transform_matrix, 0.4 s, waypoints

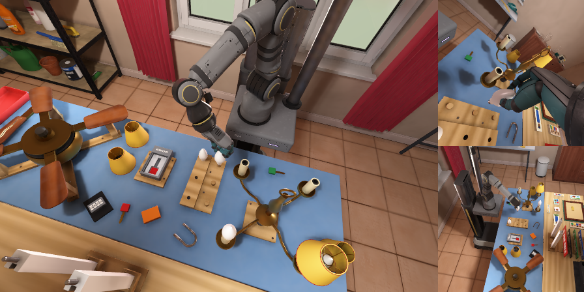R 383 -74 986, 1 0 -100, 32 95 0, 12, tips 13 23 104, 13 57 105, 5 37 53. Base. Camera 704 -23 1511, -54 -10 -83, -27 96 6
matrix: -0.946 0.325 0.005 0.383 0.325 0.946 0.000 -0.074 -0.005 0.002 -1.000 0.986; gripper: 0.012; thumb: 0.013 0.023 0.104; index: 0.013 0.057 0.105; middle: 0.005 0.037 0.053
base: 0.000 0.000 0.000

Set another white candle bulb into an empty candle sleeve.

matrix: -1.000 -0.013 -0.002 0.378 -0.013 1.000 -0.004 -0.046 0.002 -0.003 -1.000 1.016; gripper: 0.000; thumb: 0.014 0.033 0.101; index: 0.015 0.046 0.102; middle: 0.005 0.038 0.053
